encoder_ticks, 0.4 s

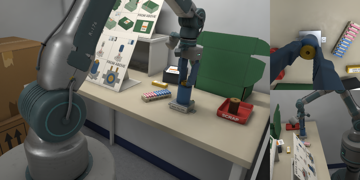R joints 10 25 96 0 59 9, 570 -94 121, -2 1 -100, 33 94 0, 32. Torso joints 117. Camera -201 -416 432, 74 54 -41, 60 -80 3
2161,2335,3143,2051,2723,2156,32,117

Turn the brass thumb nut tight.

2167,2346,3125,2046,2723,2667,0,117
